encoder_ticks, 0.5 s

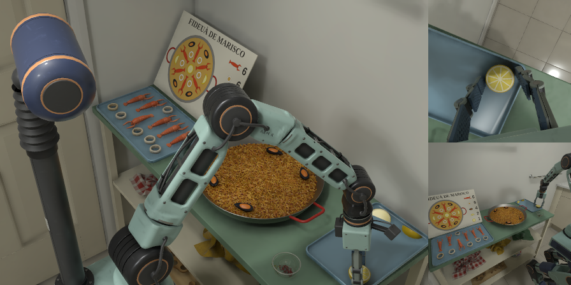R joints 3 30 -23 105 10 38 23, 510 -211 813, 11 -14 -98, -80 -60 -1, 65. Torso joints 230. Base. Camera -303 -703 1898, 47 63 -61, 80 -60 0
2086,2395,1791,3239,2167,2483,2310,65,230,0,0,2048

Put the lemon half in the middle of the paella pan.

2086,2395,1791,3239,2167,2484,2310,47,230,0,0,2048
